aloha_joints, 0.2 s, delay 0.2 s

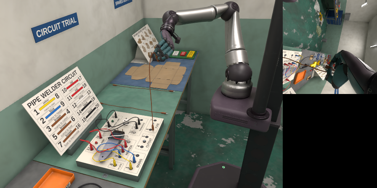R joints 62 46 108 106 12 57 -135, 377 249 1222, 41 71 -57, -87 50 0, 0, tips 18 35 106, 19 55 108, 7 44 67, -10 42 59, -21 41 54. Torso joints 684. Base. Camera -59 1083 1591, 46 -73 -50, -86 -50 -7
[1.083, 0.803, 1.890, 1.845, 0.217, 0.988, -2.354, 0.00, 0.018, 0.035, 0.106, 0.019, 0.055, 0.108, 0.007, 0.044, 0.067, -0.010, 0.042, 0.059, -0.021, 0.041, 0.054, 0.684, 0.000, 0.000, 0.000]

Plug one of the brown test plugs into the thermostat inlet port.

[0.838, 0.882, 1.614, 1.726, 0.135, 0.893, -2.432, 0.00, 0.019, 0.040, 0.104, 0.020, 0.050, 0.106, 0.007, 0.044, 0.064, -0.010, 0.042, 0.057, -0.021, 0.042, 0.052, 0.684, 0.000, 0.000, 0.000]
